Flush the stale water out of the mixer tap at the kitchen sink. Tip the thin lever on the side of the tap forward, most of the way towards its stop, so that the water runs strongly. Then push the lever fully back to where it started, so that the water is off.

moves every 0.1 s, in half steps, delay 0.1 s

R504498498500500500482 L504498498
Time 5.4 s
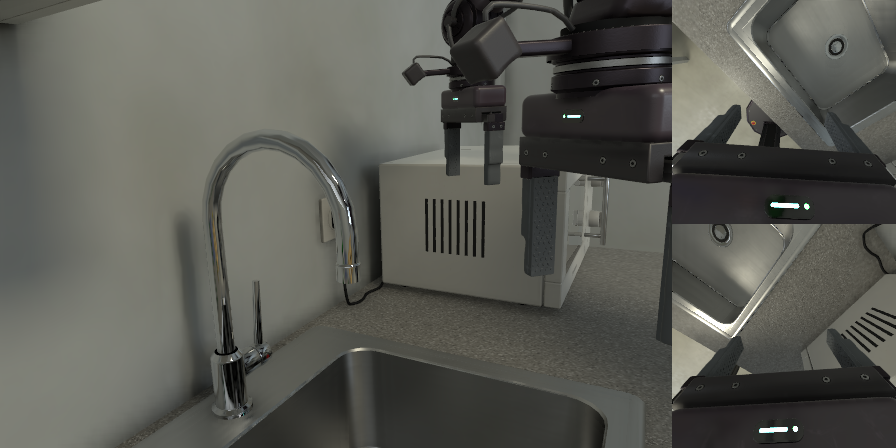C512 R549526433500600500478500598110e624441441 L541531324500600500478500598110e613439287

R490500495500500502500
R467506490498500506463
R437512481497500512500
R413518474495498516460
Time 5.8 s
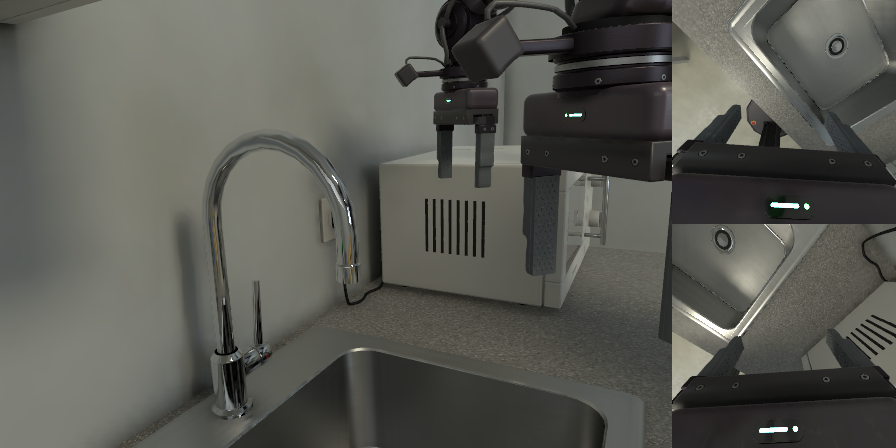C512 R541527430496600498478501597095e619443441 L541531324500600500478500597110e613439287

R398520469495498518460
R396522467495498520460
R396522469493498522470
R398522469491498524500
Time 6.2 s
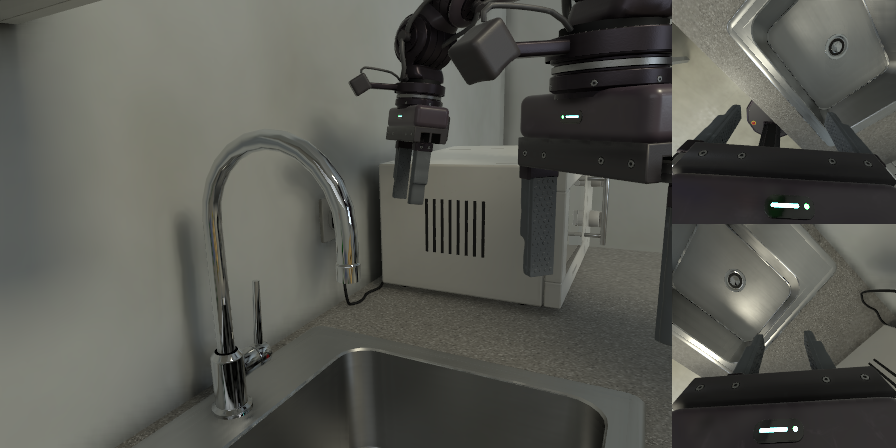C512 R521532424484599495476501597044e609446439 L540531324500600500478500598110e613439287

R398526469491498526500
R398528469491498528500
R398532469492498532500
R400534469490498535500
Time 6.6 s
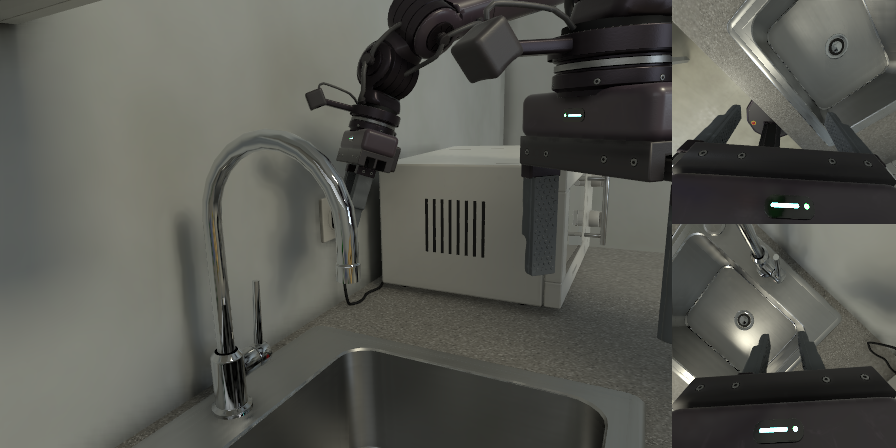C512 R498538418466593488474503597036e598453437 L541531324500600500478500598110e613439287

R410536471490498535500
R427536474490498535500
R449526481492498530500
R471516489495498520500
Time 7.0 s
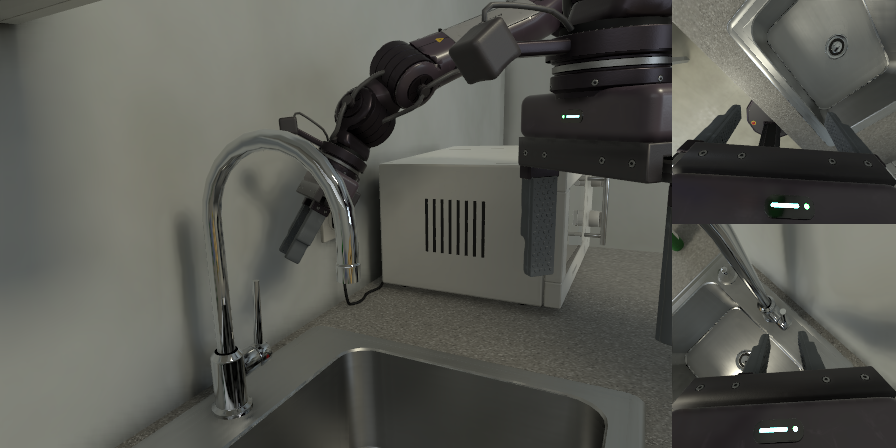C512 R480547412445581480472504596036e591463437 L540531324500600500478500598110e613439287

R490506493497498512500
hold
hold
hold
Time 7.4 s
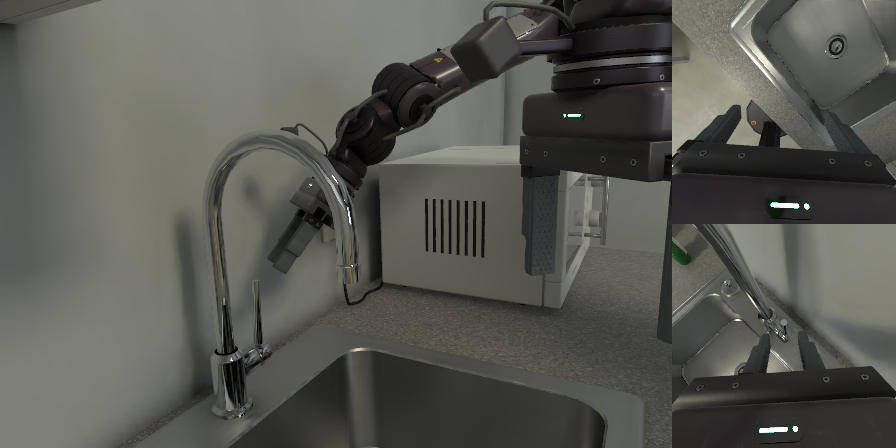C512 R477549411440577478471504596036e590467438 L541531324500600500478500598110e613439287

hold
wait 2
R506496498
hold
R506496498
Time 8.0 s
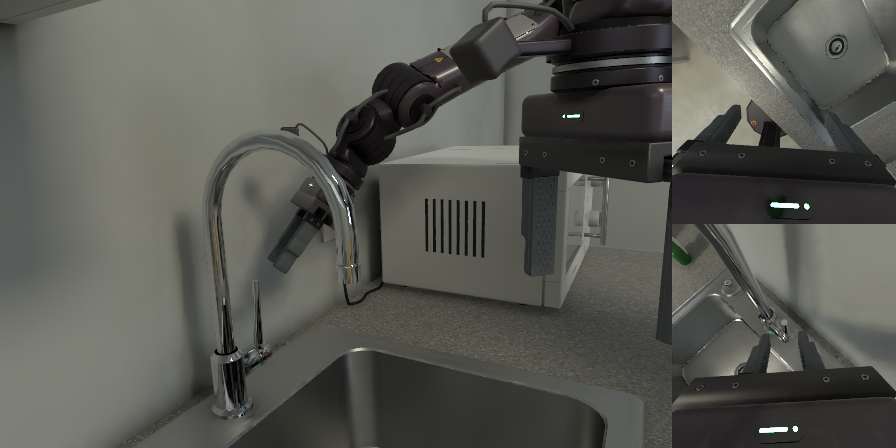C512 R477549411439576478471504595036e590467438 L541531324500600500478500598110e613439287

R504496498
hold
R502500498
R492512494
R480528491
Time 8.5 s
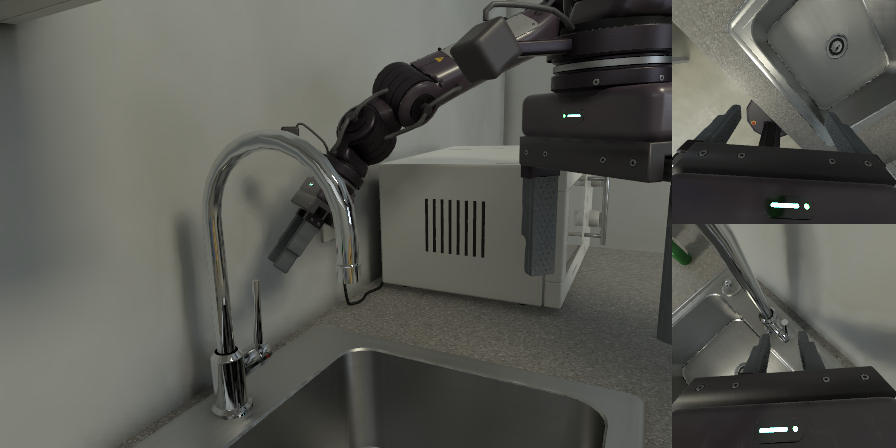C512 R477549411440577478471504595036e590467438 L541531324500600500478500598110e613439287

R467544486
R461552484
R469542488e456532458
R484524491e470518467
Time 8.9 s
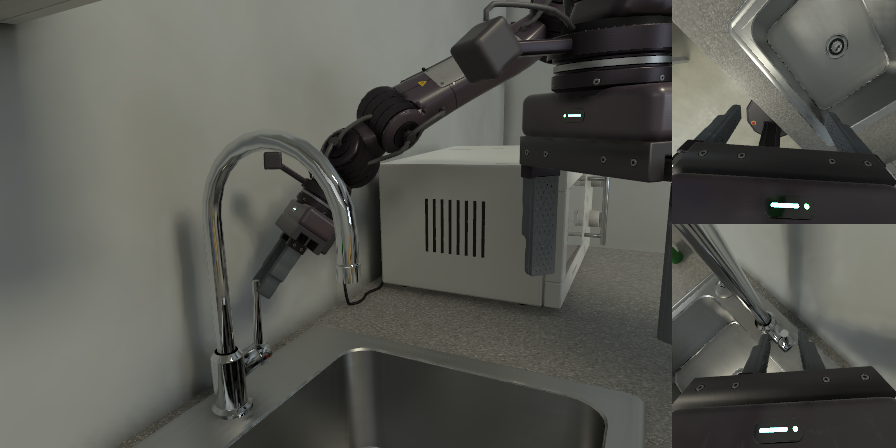C512 R469560408440577478471505595036e580473430 L540531324500600500478500597110e613439287

R496506494
hold
R504496500
R502498500500500500464
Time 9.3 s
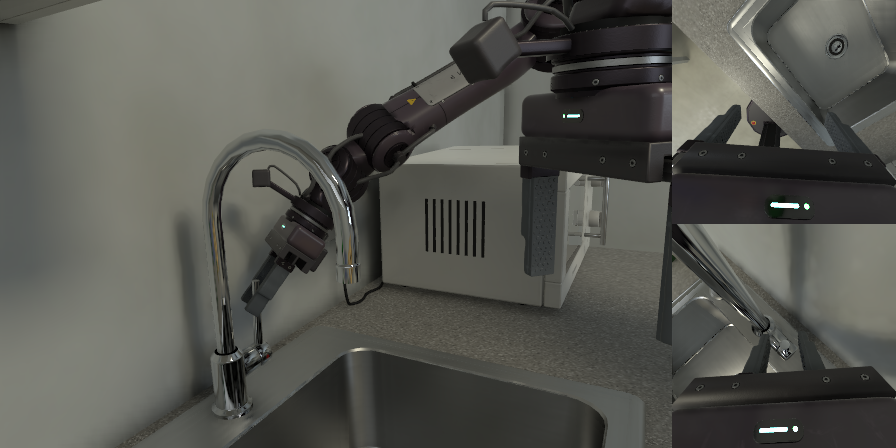C512 R467562407440577478471504595036e579474428 L541531324500600500478500598110e613439287

R502498498
hold
hold
hold
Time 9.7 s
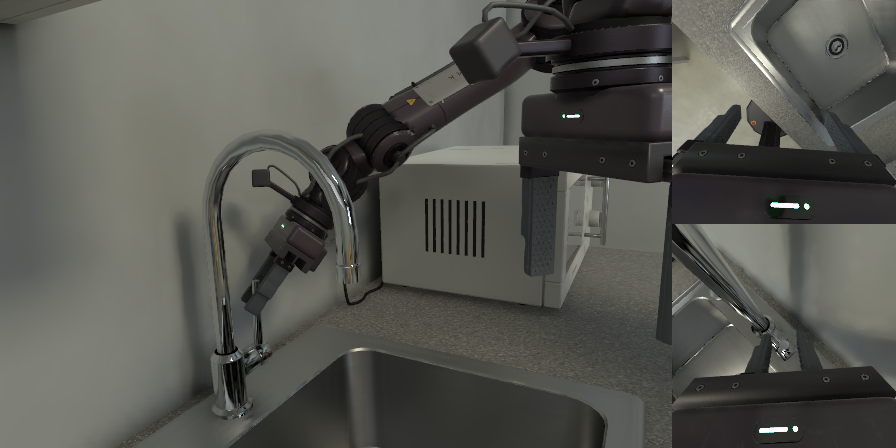C512 R467562407440577478471505595018e579474428 L541531324500600500478500598110e613439287

hold
R506496496500500502500
R510496493504500506500
R512496491507500512500
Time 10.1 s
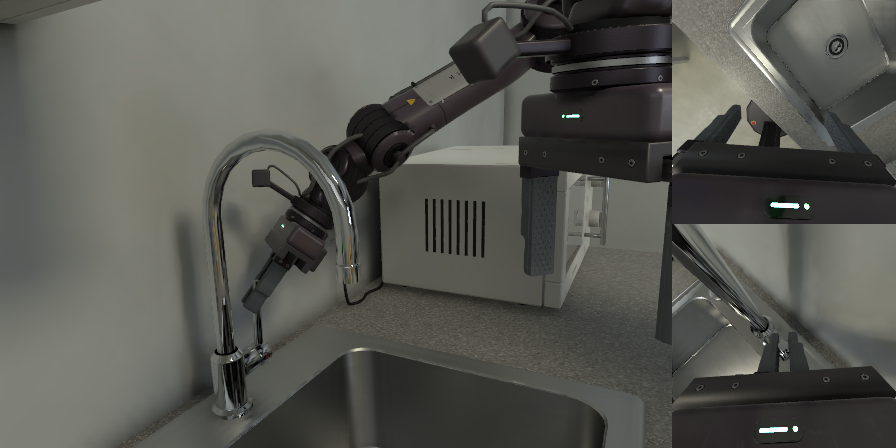C512 R467562407439576479471504596011e579474428 L541531324500600500478500598110e613439287

R515496489513500519500
R519496487515500525500
R521498487517498527500
R521498487517498527500 L502500498
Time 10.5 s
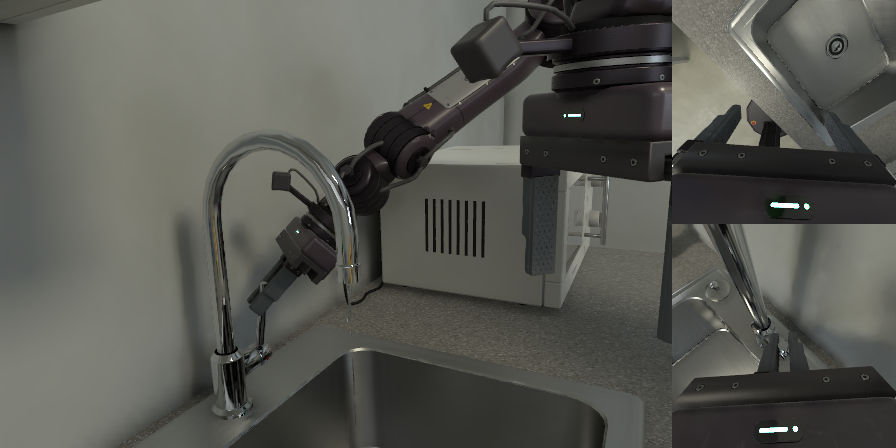C512 R469562406429569485472491595012e582472431 L541531324500600500478500598110e613439287

R519500487515498525500
R519500487515498525500
R519502487517500527500
R519502487517500527500
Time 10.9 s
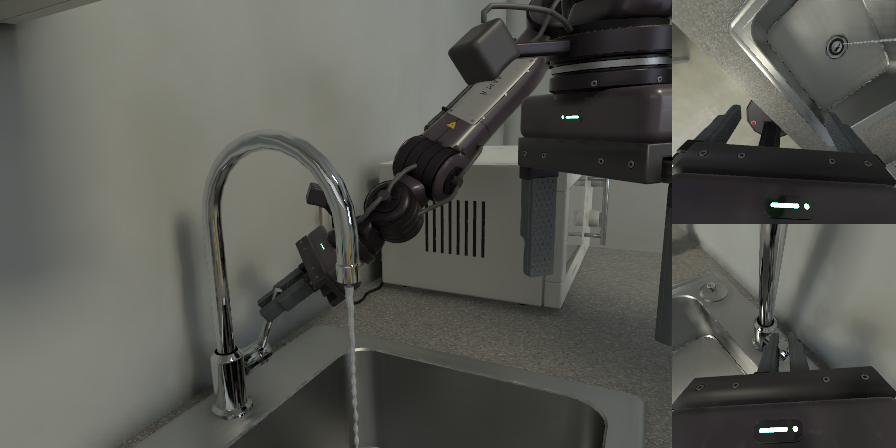C512 R473563403415552494476471593012e583473433 L540531324500600500478500598110e613439287

R515502489513500521500
R514500491509500514500
R510498493504500508500
hold
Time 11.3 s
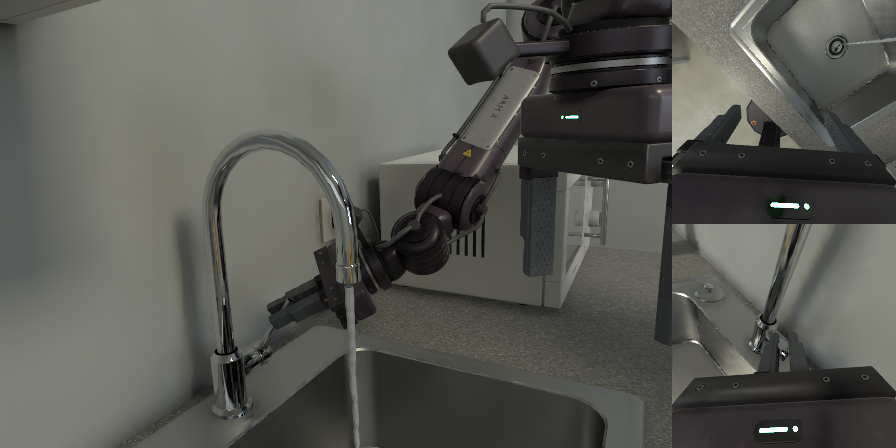C512 R475564402408540498481460590011e581475432 L540531324500600500478500598110e613439287

hold
hold
hold
hold
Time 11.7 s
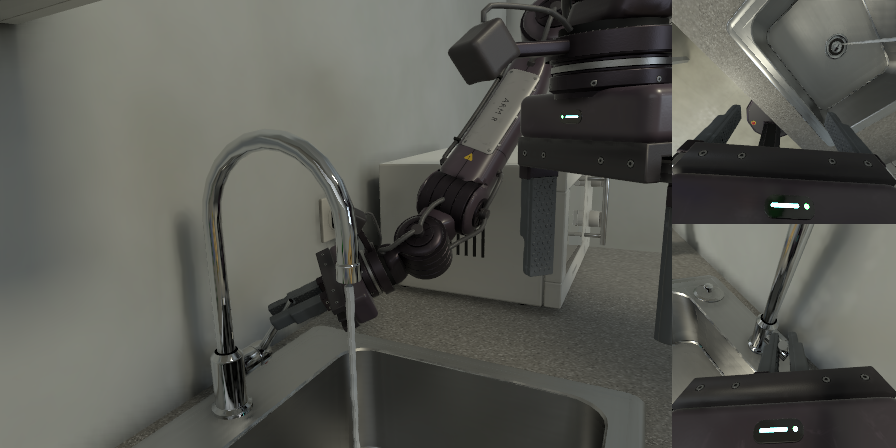C512 R475564402408539498481459589011e581475432 L540531324500600500478500598110e613439287

hold
hold
hold
hold
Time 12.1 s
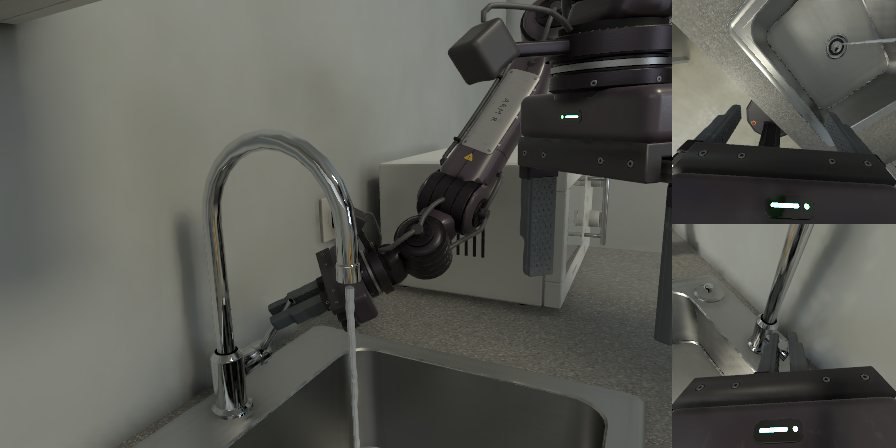C512 R475564402408539498481459589011e581475432 L540531324500600500478500598110e613439287

hold
hold
hold
hold
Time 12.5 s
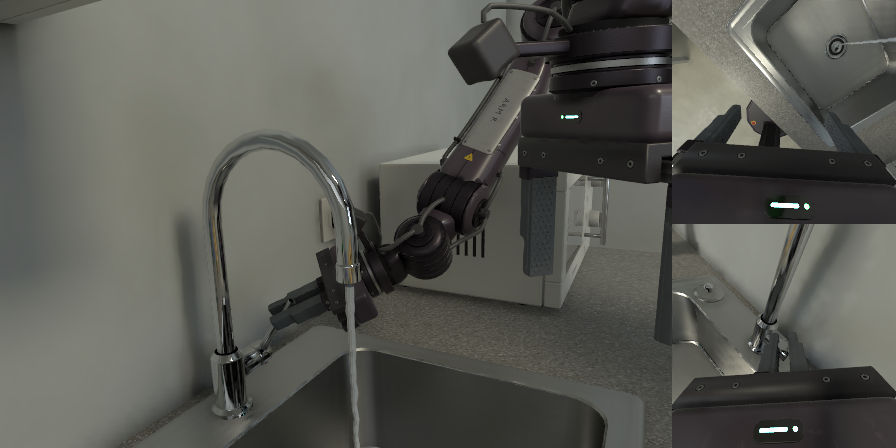C512 R475564402408539498481459589011e581475432 L540531324500600500478500598110e613439287

R506496498500500498500
R502494498496500494500
R498492500491500486500e502490498
R492490504485500477500
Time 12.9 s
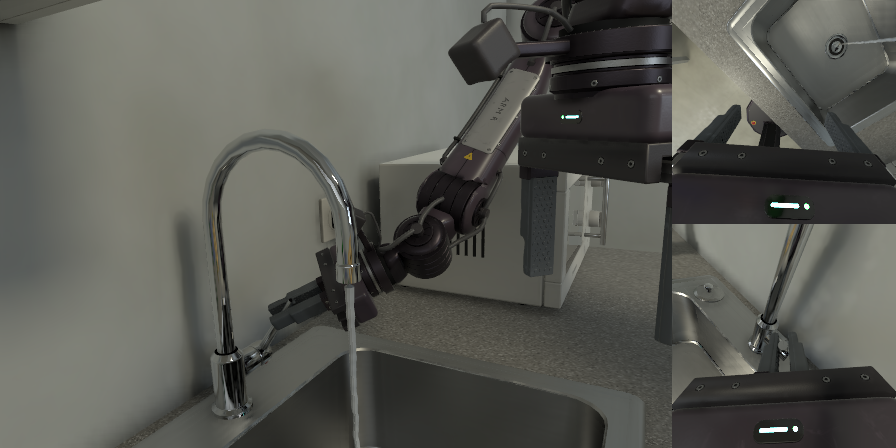C512 R475564402408540498481460590011e581475432 L541531324500600500478500598110e613439287

R488488507482498471500
R486490509480500469500
R486490509478500469500
R486492509480500471500
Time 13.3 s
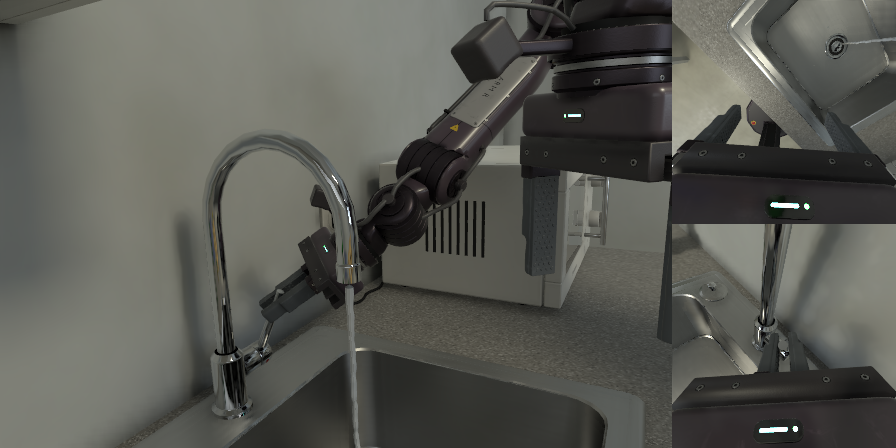C512 R472562404420559491473478594012e583472433 L541531324500600500478500597110e613439287

R486494509480500471500
R486496509481500473500
R488498507481502475500
R492498504485502481500e474512469
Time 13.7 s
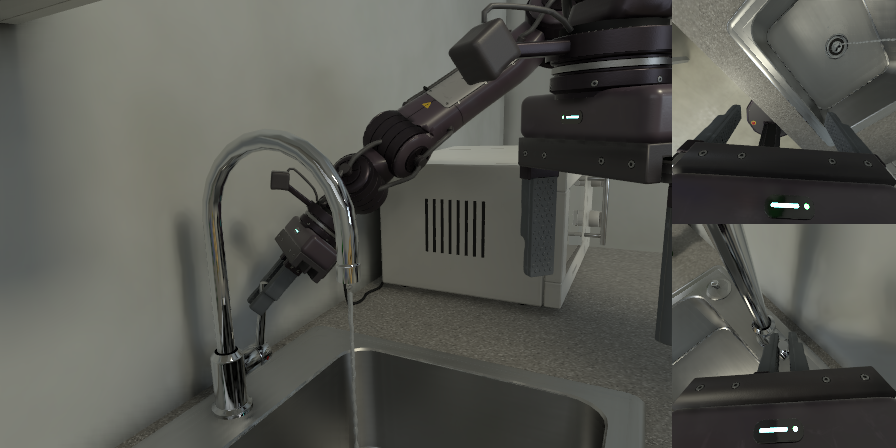C512 R468562407435574481470498595012e580473429 L541531324500600500478500598110e613439287

R496498502489500487500e478506469
hold
hold
hold
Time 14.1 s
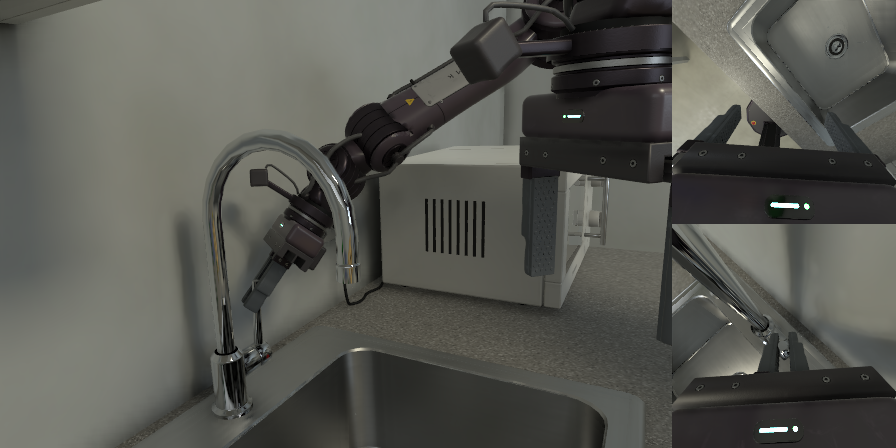C512 R467562407441578478470505595012e578473426 L541531324500600500478500598110e613439287

hold
R502498498496502498525
hold
hold
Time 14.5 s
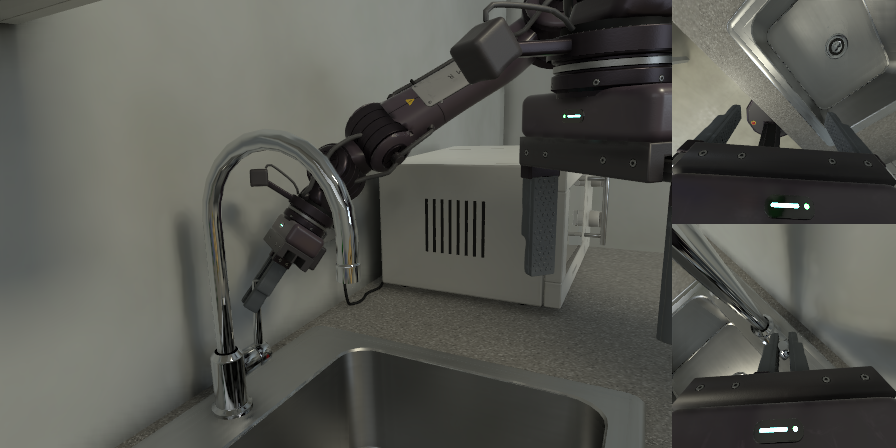C512 R467562407441578478470505595012e578473426 L541531324500600500478500598110e613439287

hold
hold
hold
R506494500
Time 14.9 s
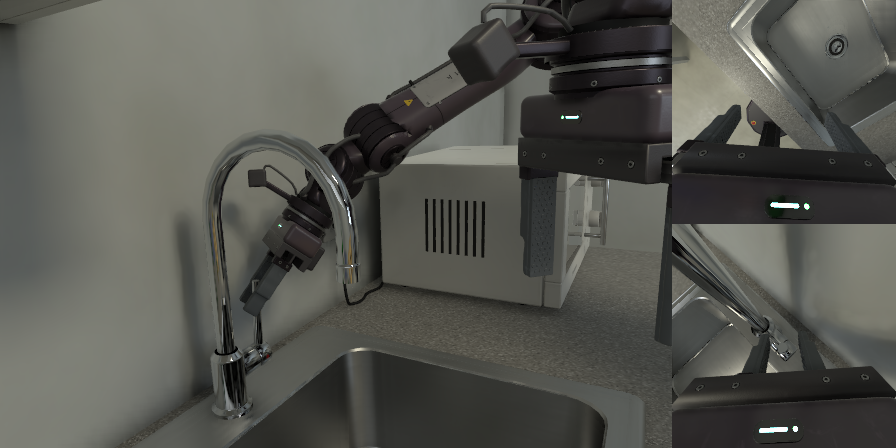C512 R466562407441578477471506595037e578473426 L540531324500600500478500598110e613439287

R516482503
R528466507500500500540
R541448510500500500540
R553438513500500500540
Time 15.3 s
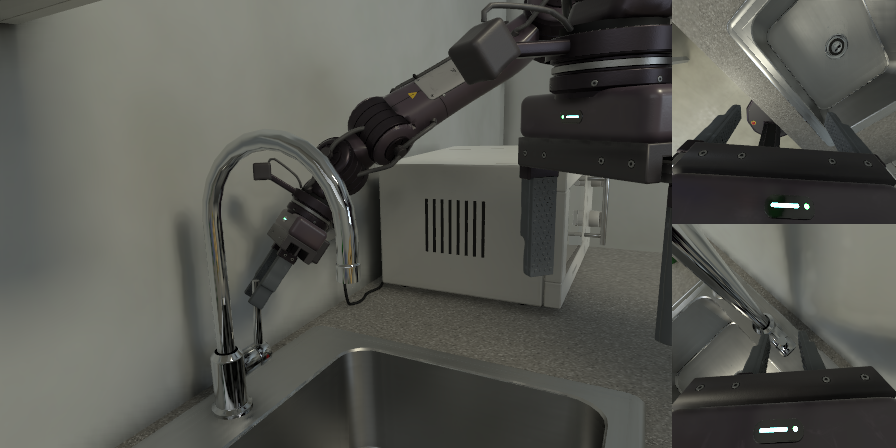C512 R469559408441578477471507595037e580470428 L540531324500600500478500598110e613439287

R559434513500500500540
R559434513502500500540e552460529
R557436511502500500540e549464525
R552442507500500498540e547474524
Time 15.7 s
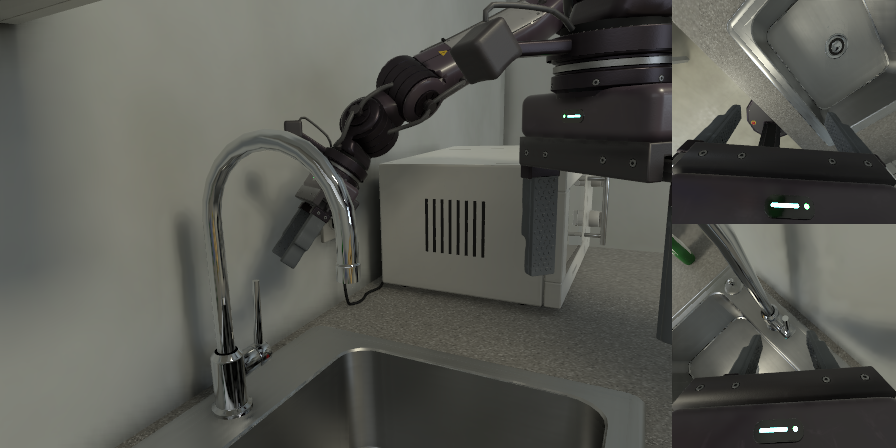C512 R480545412441578477471507596065e593461437 L541531324500600500478500597110e613439287

R540458506500500498534e533484514
R526474503
R514488499
R506496500
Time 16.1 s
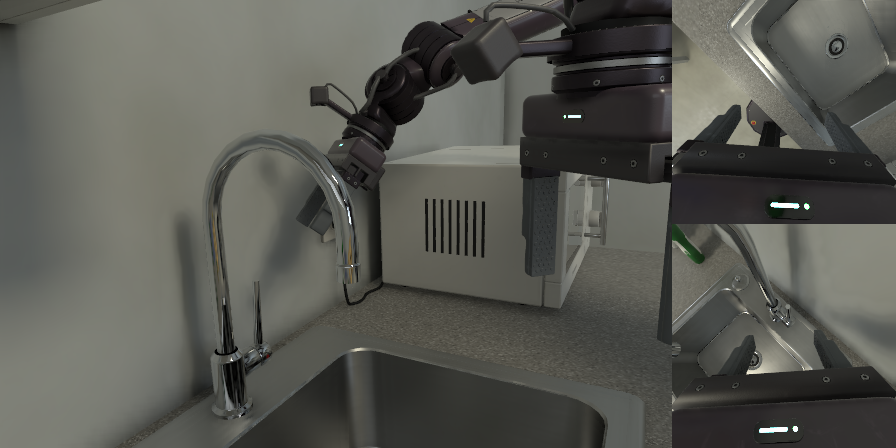C512 R489535413442578477471507596077e602456442 L541531324500600500478500598110e613439287

hold
hold
hold
hold
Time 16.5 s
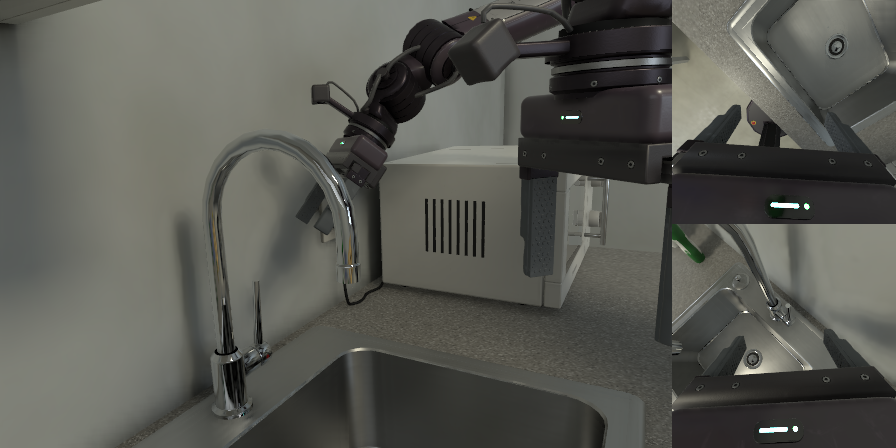C512 R489536413442578477471507596110e602456442 L541531324500600500478500598110e613439287

hold
hold
hold
hold
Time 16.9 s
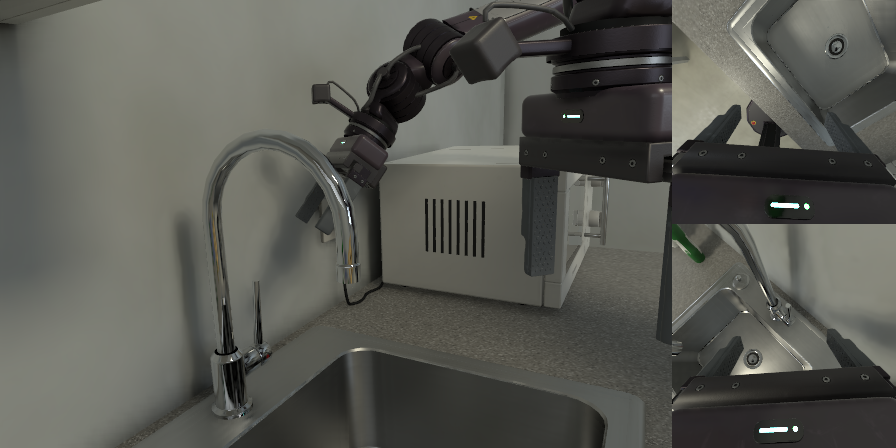C512 R489536413442578477471507596110e602456442 L541531324500600500478500598110e613439287

hold
hold
hold
hold
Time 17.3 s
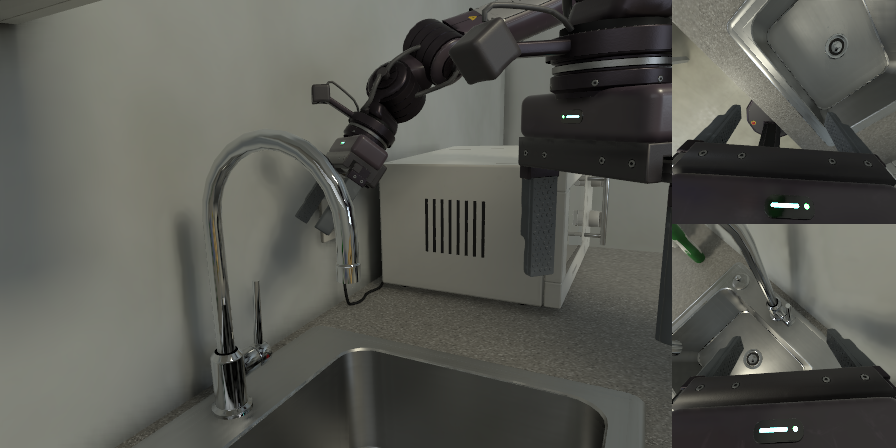C512 R489536413442578477471507596110e602456442 L541531324500600500478500598110e613439287

hold
hold
hold
hold
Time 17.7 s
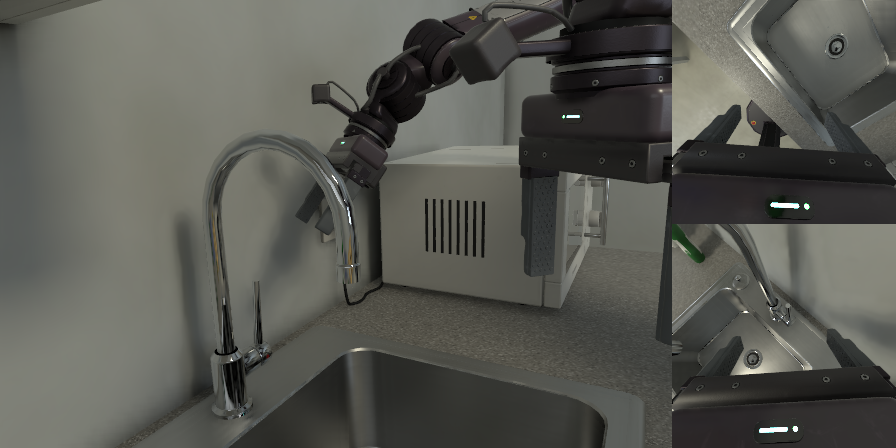C512 R489536413442578477471507596110e602456442 L541531324500600500478500598110e613439287

hold
hold
hold
hold
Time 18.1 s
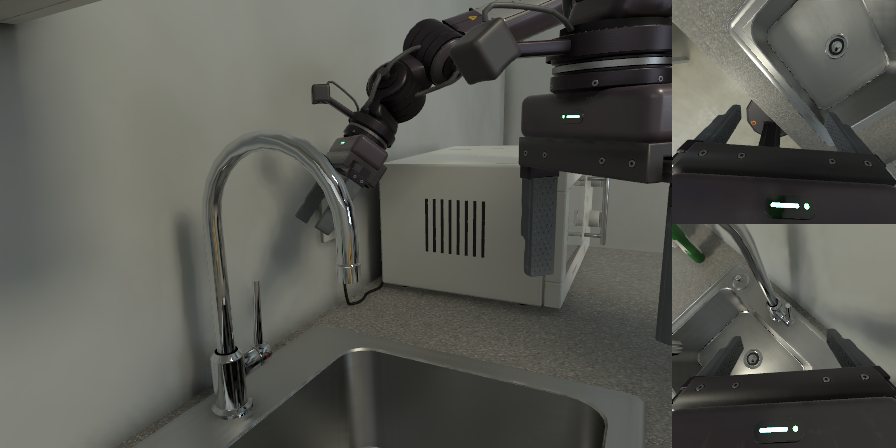C512 R489536413442578477471507596110e602456442 L541531324500600500478500598110e613439287

done
